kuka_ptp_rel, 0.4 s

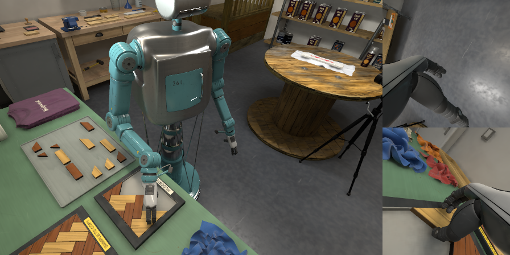R joints -2 15 -7 99 -23 -55 51, 452 -338 835, 20 -13 -97, 84 -49 24, 46, tips 15 16 125, 24 77 126, 7 77 126. L joints -15 14 0 55 1 -20 -1, 152 391 575, -34 24 -91, -94 -1 34, 96, tips 15 12 123, 21 -106 124, 4 -106 125. Torso joints 415. Base. Camera 854 -474 1680, -61 44 -66, 54 84 7

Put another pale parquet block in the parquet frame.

R: PTP_REL {A1 6.39, A2 2.90, A3 1.63, A4 1.22, A5 17.17, A6 -15.14, A7 -9.50}
R: GRIP(44.3)
L: PTP_REL {A1 -0.06, A2 0.03, A3 -0.01, A4 0.01, A5 0.06, A6 0.09, A7 0.00}
